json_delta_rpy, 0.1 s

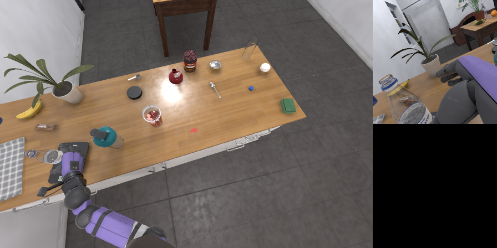R 68 572 172, -22 89 -39, 95 29 12, 93, tips 15 -10 122, 21 104 119, 4 105 123, -13 106 120, -28 102 98. Base. Head 26 69. Camera 250 24 781, 33 16 -93, 44 -90 0

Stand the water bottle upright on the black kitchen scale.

{"arm": {"position": {"x": 0.9, "y": -5.4, "z": 4.7}}}
